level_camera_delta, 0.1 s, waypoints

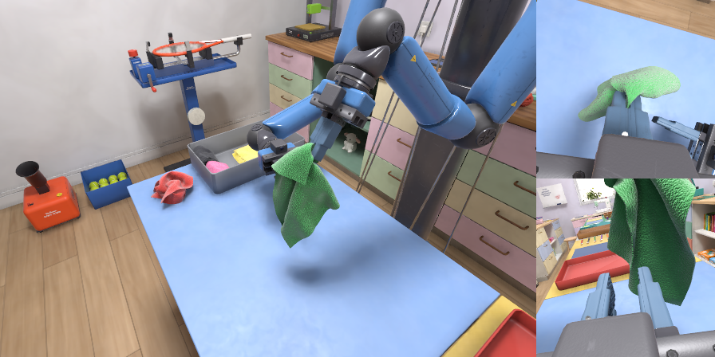R 53 407 520, 40 -5 -91, -92 0 -40, 26. L 77 294 451, -47 80 -37, -62 0 79, 3. Base. Camera 607, -2 62 79, 100 3 0

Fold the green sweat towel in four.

R501500500500502500500 L500500500500500500502 B500500500
